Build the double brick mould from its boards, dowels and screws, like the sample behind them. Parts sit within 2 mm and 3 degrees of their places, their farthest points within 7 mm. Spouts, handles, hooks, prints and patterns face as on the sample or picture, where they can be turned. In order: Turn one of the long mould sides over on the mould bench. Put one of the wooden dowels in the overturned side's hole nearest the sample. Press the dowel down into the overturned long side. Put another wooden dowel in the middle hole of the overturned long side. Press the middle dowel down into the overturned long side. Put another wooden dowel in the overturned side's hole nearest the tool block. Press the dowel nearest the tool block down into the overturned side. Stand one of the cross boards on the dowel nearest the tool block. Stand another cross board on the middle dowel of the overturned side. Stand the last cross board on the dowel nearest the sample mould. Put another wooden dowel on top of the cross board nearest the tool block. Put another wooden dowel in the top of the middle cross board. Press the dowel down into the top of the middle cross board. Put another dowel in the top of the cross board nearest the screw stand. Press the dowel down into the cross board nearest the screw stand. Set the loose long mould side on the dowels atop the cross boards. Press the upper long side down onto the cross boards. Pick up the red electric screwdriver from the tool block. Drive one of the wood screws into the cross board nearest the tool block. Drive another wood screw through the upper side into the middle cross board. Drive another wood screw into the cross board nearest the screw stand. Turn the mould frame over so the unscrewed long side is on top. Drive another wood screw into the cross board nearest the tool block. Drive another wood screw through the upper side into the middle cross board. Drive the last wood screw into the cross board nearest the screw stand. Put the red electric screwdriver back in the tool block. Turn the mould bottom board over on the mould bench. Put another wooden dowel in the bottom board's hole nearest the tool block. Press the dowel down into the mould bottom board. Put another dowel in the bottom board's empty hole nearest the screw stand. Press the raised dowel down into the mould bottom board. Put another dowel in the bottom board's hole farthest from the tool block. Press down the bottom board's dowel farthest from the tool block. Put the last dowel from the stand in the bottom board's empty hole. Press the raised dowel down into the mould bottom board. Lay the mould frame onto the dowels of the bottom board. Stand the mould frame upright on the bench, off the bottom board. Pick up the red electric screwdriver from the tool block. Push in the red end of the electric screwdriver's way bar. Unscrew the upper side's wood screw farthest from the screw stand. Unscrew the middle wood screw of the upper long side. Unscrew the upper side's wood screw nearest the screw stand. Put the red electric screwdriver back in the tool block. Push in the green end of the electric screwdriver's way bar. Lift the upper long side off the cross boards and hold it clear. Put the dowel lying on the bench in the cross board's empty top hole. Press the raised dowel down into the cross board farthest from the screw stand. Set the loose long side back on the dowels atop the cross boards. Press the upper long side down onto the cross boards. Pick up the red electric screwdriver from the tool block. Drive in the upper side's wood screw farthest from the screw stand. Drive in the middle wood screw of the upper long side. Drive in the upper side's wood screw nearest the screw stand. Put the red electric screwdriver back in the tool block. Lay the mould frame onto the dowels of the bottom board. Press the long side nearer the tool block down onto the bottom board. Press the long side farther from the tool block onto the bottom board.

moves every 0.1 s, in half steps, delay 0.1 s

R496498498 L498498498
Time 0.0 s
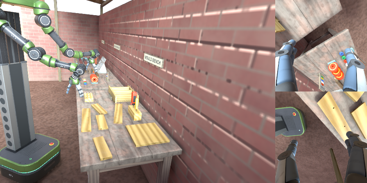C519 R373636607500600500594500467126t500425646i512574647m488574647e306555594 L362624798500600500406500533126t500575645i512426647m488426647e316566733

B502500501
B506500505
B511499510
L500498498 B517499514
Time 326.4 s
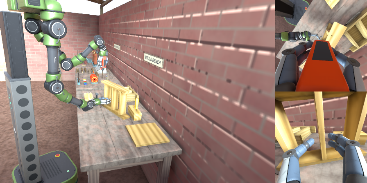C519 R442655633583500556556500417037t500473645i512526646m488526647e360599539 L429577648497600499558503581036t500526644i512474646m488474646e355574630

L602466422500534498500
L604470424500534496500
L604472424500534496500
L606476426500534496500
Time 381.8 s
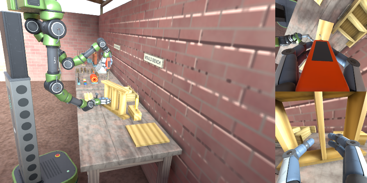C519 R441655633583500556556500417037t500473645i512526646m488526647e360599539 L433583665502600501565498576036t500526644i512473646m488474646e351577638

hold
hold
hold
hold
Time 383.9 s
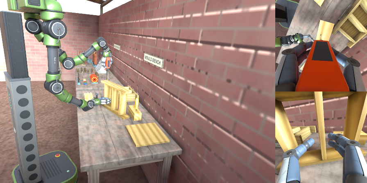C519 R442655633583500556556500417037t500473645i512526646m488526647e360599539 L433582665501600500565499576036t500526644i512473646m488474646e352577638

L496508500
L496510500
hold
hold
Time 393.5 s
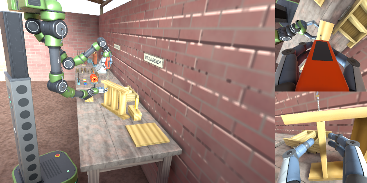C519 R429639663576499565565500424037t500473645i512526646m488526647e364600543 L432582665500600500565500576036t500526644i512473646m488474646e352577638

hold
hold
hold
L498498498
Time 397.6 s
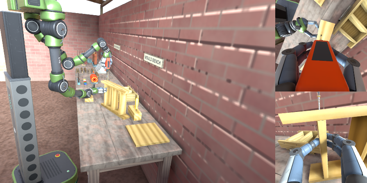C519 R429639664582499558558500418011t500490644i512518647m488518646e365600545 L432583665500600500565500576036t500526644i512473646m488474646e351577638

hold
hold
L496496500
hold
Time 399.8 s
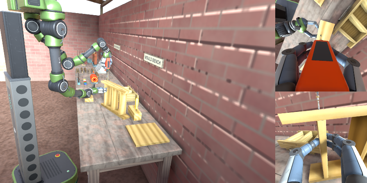C519 R429639663582500557557500418011t500489644i512518647m488518646e365600545 L432584665500600501565499576036t500526644i512473646m488474646e351577638

L496504500
L496508500
L496514500
L496516500
L496518500
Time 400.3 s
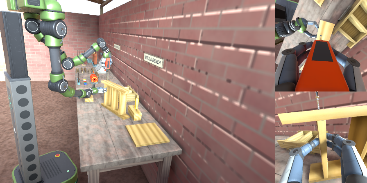C519 R429639663582500557557500418011t500489644i512518647m488517646e365599546 L432584665501600501565499576036t500526644i512473646m488474646e351577638

L496520498
L496520498
hold
L496520500
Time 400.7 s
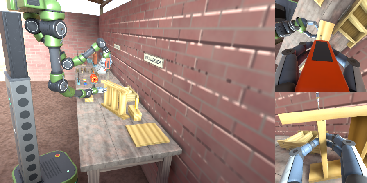C519 R429639663582500557557500418011t500489644i512517647m488517646e366599546 L432584665501600501565498576036t500526644i512473646m488474646e350578638

hold
L496520500
hold
hold
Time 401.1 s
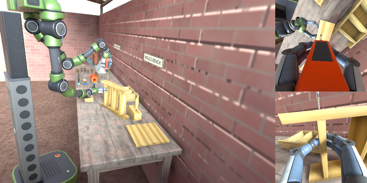C519 R429639663582500557557500418011t500489644i512517647m488517646e366600546 L432584665501600501565498576036t500526644i512473646m488474646e350578638

hold
hold
Rt500525487i500470484
hold
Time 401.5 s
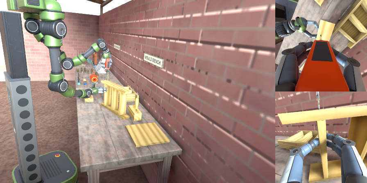C519 R429639663582500557557500418011t500489644i512517646m488517646e365600546 L432585665501600501564499576036t500526644i512473646m488474646e350578638

hold
R498506498498498500500 L496518500
R498506498498496500500 L496520500
R498506498498494502500 L494520500
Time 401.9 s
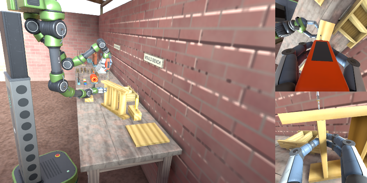C519 R429639663582500558558500418011t500489644i512517646m488517646e365600546 L432585665501600501564499577036t500526644i512473646m488474646e350578638

R498506500498494502500 L494522500
R498506500498494502500 L496522500
R498504500498494500500 L496522500
L496522500
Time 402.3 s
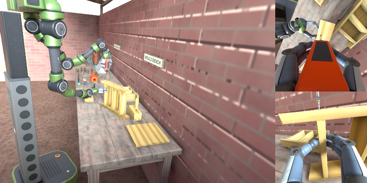C519 R429639663580501561561500420011t500488644i512517646m488517646e365600545 L432585665502600501564498577036t500526644i512473646m488474646e350578637

R496504500500494500500 L496522502
R496504502500494500500
R496504502500494500500 L496522500
R496504502498494500500
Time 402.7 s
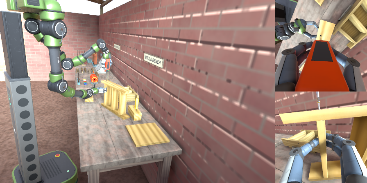C519 R429639663578500563563500422011t500488644i512517646m488517646e365600545 L432586665501600501564498577036t500526644i512473646m488474646e350578637

R496504502498494500500
hold
hold
hold
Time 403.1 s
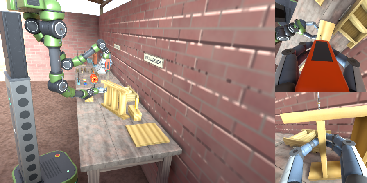C519 R429639663576501565565499424011t500488645i512517646m488516646e365600544 L432586665501600501564498577036t500526644i512473646m488474646e350578637

hold
hold
hold
hold
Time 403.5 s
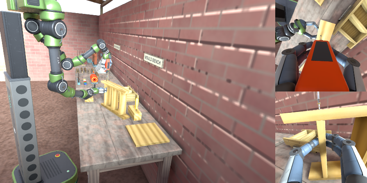C519 R429639663576501565565499424011t500488645i512517646m488516646e365600544 L432586665501600501564498577036t500526644i512473646m488474646e350579637

hold
hold
hold
hold
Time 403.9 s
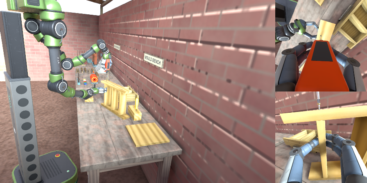C519 R429639663576501565565499424011t500488645i512517646m488516646e365600544 L432587665501600501564498577036t500526644i512473646m488474646e350579637

hold
hold
hold
hold
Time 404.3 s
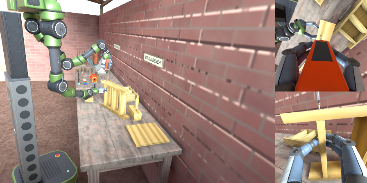C519 R429639663576501565565499424011t500488645i512517646m488516646e365600544 L432587665501600501564498577036t500526644i512473646m488474646e349579637

hold
hold
hold
hold
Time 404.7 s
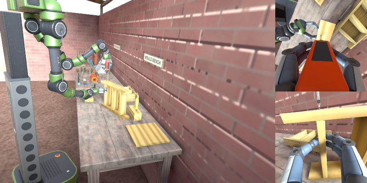C519 R429639663576501565565499424011t500488645i512517646m488516646e365600544 L432587665501600501564498577036t500526644i512473646m488474646e349579637

hold
hold
hold
hold
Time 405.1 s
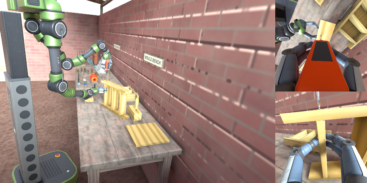C519 R429639663576501565565499424011t500488645i512517646m488516646e365600544 L432587665501600501564498577036t500526644i512473646m488474646e349579637

hold
hold
hold
hold
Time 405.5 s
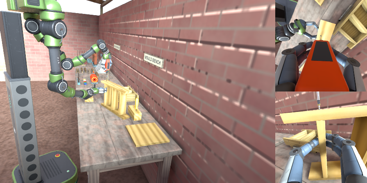C519 R429639663576501565565499424011t500488645i512517646m488516646e365600544 L432587665501600501564498577036t500526644i512473646m488474646e349579637

hold
hold
hold
hold
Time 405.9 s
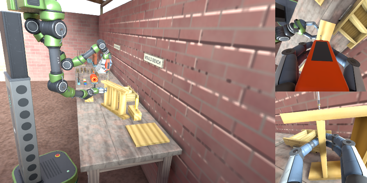C519 R429639663576501565565499424011t500488645i512517646m488516646e365600544 L432587665501600501564498577036t500526644i512473646m488474646e349579637

hold
hold
hold
hold
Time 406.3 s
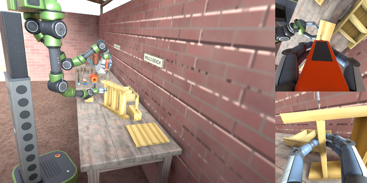C519 R429639663576501565565499424011t500488645i512517646m488516646e365600544 L432587665501600501564498577036t500526644i512473646m488474646e349579637

hold
hold
hold
hold
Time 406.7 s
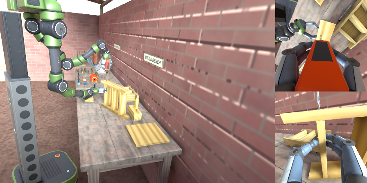C519 R429639663576501565565499424011t500488645i512517646m488516646e365600544 L432587665501600501564498577036t500526644i512473646m488474646e349579637

hold
hold
hold
hold
